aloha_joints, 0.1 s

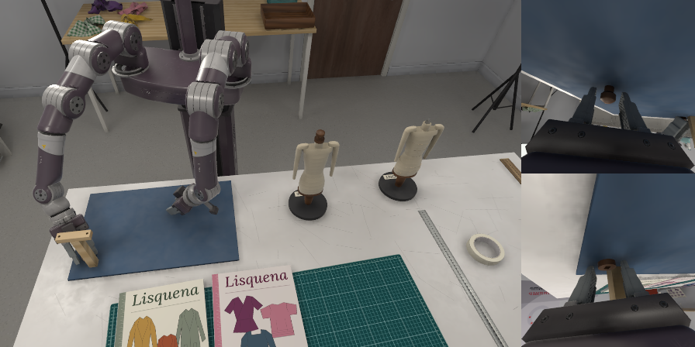R joints 10 86 14 44 -103 -35 57, 652 -163 26, 45 49 -74, -74 68 0, 45. L joints 1 72 19 78 -116 -46 15, 420 48 31, -17 -65 -74, 97 -26 0, 42. Torso joints 873. Base. Camera 1081 457 975, -67 -11 -73, -17 99 1
[0.009, 1.260, 0.325, 1.361, -2.030, -0.803, 0.260, 0.45, 0.170, 1.507, 0.242, 0.770, -1.806, -0.616, 0.999, 0.48, 0.873, 0.000, 0.000, 0.000]

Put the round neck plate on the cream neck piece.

[0.011, 1.263, 0.324, 1.358, -2.030, -0.808, 0.259, 0.03, 0.170, 1.512, 0.241, 0.764, -1.803, -0.619, 0.996, 0.12, 0.873, 0.000, 0.000, 0.000]
